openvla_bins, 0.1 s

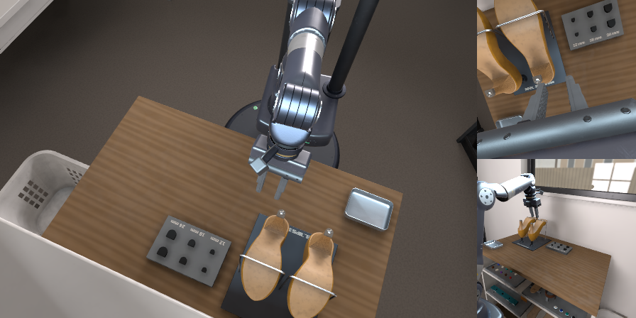R 66 65 773, -15 69 71, -92 -36 15, 31. Base. Camera 978, 2 -46 -89

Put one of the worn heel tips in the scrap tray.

133 132 125 126 127 129 71 128 128 128
